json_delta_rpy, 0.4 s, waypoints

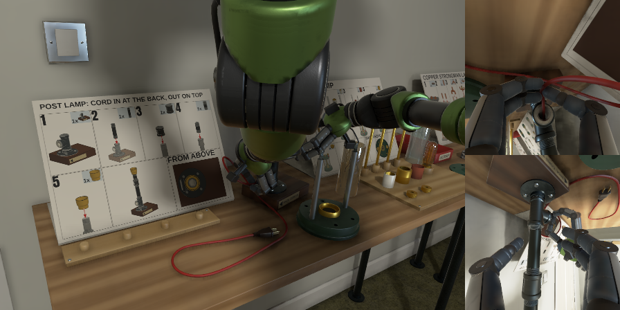R 552 -214 158, 42 69 -59, -89 44 -12, 60, tips 0 -39 145, 12 38 146, -12 38 147. L 573 -113 58, 38 -32 -87, 91 31 28, 0, tips 0 8 130, 12 -7 131, -12 -7 131. Base. Camera -97 335 451, 81 -46 -36, -48 -88 5

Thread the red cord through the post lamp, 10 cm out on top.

{"right": {"position": {"x": 0.1, "y": -0.1, "z": -0.1}, "thumb": {"thumb_x": 0.0, "thumb_y": 0.1, "thumb_z": 0.2}, "index": {"index_x": 0.0, "index_y": 0.5, "index_z": 0.4}, "middle": {"middle_x": 0.0, "middle_y": 0.4, "middle_z": 0.2}}, "left": {"position": {"x": 4.5, "y": -12.1, "z": 0.9}, "rotation": {"roll": -6.8, "pitch": 0.0, "yaw": -4.1}, "thumb": {"thumb_x": 0.0, "thumb_y": -7.4, "thumb_z": -4.2}, "index": {"index_x": 0.0, "index_y": 5.7, "index_z": -3.2}, "middle": {"middle_x": 0.0, "middle_y": 5.6, "middle_z": -2.7}}, "base": {"forward": 0.1, "left": -0.1, "turn_left": 0.0}}
